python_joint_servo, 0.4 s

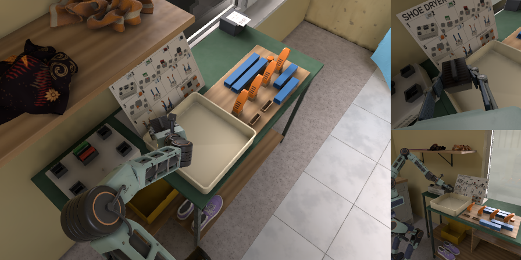R joints -13 45 -66 123 126 46 70, 529 -357 157, 70 -36 -62, -46 -89 0, 65. Torso joints 313. Base. Camera 34 31 1095, 35 -41 -84, -76 -65 0
arm.servo_j([-0.222, 0.777, -1.153, 2.144, 2.195, 0.807, 1.216])
arm.gripper.move(0.065)
torso.move(0.313)
base.move(0.000, 0.000, 0.000)

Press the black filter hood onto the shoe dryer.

arm.servo_j([-0.219, 0.777, -1.153, 2.144, 2.194, 0.810, 1.215])
arm.gripper.move(0.055)
base.move(0.016, 0.030, 0.000)
